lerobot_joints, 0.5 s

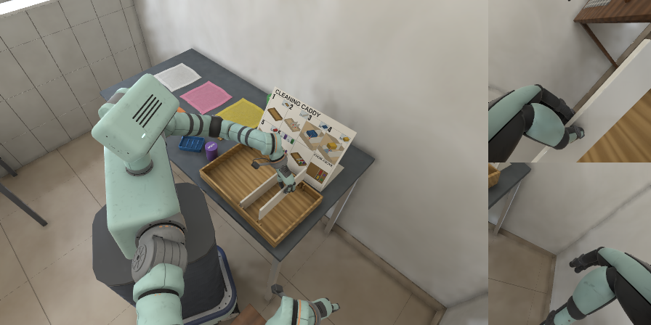R joints -41 93 33 126 81 -54 53, 365 -426 1002, 0 0 -100, 100 0 0, 81, tips 13 -10 103, 18 89 104, 3 90 105. L joints 52 27 -42 101 80 -88 24, 469 -7 951, 3 1 -100, -43 90 0, 2, tips 13 -30 104, 18 -44 105, 4 -45 105. Torso joints 287. Base. Camera 133 -517 1858, 20 59 -78, 95 -32 0
{"right_j1.pos": -40.9, "right_j2.pos": 93.3, "right_j3.pos": 33.2, "right_j4.pos": 126.5, "right_j5.pos": 81.3, "right_j6.pos": -53.5, "right_j7.pos": 52.6, "right_grip.pos": 100, "right_thumb_x.pos": 12.6, "right_thumb_y.pos": -10.3, "right_thumb_z.pos": 103.3, "right_index_x.pos": 17.8, "right_index_y.pos": 89.0, "right_index_z.pos": 104.3, "right_middle_x.pos": 3.4, "right_middle_y.pos": 89.6, "right_middle_z.pos": 105.3, "left_j1.pos": 52.3, "left_j2.pos": 27.1, "left_j3.pos": -42.2, "left_j4.pos": 100.8, "left_j5.pos": 80.5, "left_j6.pos": -87.8, "left_j7.pos": 23.7, "left_grip.pos": 3, "left_thumb_x.pos": 13.3, "left_thumb_y.pos": -29.9, "left_thumb_z.pos": 103.9, "left_index_x.pos": 17.6, "left_index_y.pos": -44.3, "left_index_z.pos": 104.7, "left_middle_x.pos": 4.1, "left_middle_y.pos": -44.8, "left_middle_z.pos": 105.5, "t1.pos": 287.5, "forward.pos": 0.0, "left.pos": 0.0, "turn_left.pos": 0.0}

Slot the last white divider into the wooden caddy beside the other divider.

{"right_j1.pos": -40.9, "right_j2.pos": 93.3, "right_j3.pos": 33.2, "right_j4.pos": 126.4, "right_j5.pos": 81.3, "right_j6.pos": -53.5, "right_j7.pos": 52.6, "right_grip.pos": 100, "right_thumb_x.pos": 12.6, "right_thumb_y.pos": -10.3, "right_thumb_z.pos": 103.3, "right_index_x.pos": 17.8, "right_index_y.pos": 89.0, "right_index_z.pos": 104.3, "right_middle_x.pos": 3.4, "right_middle_y.pos": 89.6, "right_middle_z.pos": 105.3, "left_j1.pos": 49.8, "left_j2.pos": 26.1, "left_j3.pos": -43.2, "left_j4.pos": 99.1, "left_j5.pos": 77.2, "left_j6.pos": -84.8, "left_j7.pos": 20.9, "left_grip.pos": 0, "left_thumb_x.pos": 17.0, "left_thumb_y.pos": -57.0, "left_thumb_z.pos": 90.8, "left_index_x.pos": 15.8, "left_index_y.pos": -26.7, "left_index_z.pos": 95.7, "left_middle_x.pos": 4.1, "left_middle_y.pos": -34.8, "left_middle_z.pos": 100.5, "t1.pos": 287.5, "forward.pos": 0.0, "left.pos": -0.1, "turn_left.pos": 0.0}
